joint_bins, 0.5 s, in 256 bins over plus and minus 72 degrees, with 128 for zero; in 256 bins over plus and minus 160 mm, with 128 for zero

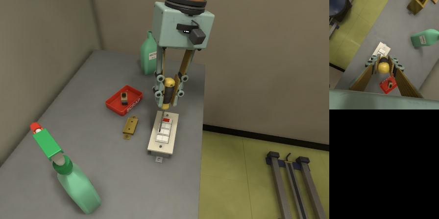R joints 20 55 75 15 51 35, 945 -258 236, 7 19 -98, 90 41 15, 31. Torso joints 205. Base. Camera 904 151 631, 8 -67 -74, -98 -17 5

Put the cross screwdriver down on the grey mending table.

154 141 123 183 141 110 0 128 128 128 128
